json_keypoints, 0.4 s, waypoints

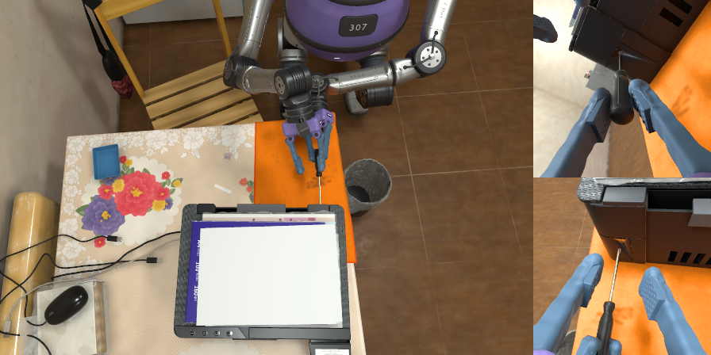R 660 -208 174, 78 16 -60, -7 -94 -34, 36. L 597 -173 82, 100 -7 0, -5 -69 -72, 15. Camera 1012 -321 1142, -32 0 -95, 7 100 -2
{"right": {"points": [565.7, -226.8, 246.0, 661.5, -181.4, 183.3, 657.7, -233.7, 164.3]}, "left": {"points": [477.6, -163.8, 81.2, 596.4, -184.9, 69.0, 598.1, -160.5, 94.6]}}

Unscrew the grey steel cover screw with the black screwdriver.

{"right": {"points": [565.1, -226.5, 246.3, 660.9, -181.0, 183.6, 657.1, -233.3, 164.6]}, "left": {"points": [486.7, -163.0, 80.8, 605.9, -178.0, 72.6, 606.7, -167.7, 89.7]}}
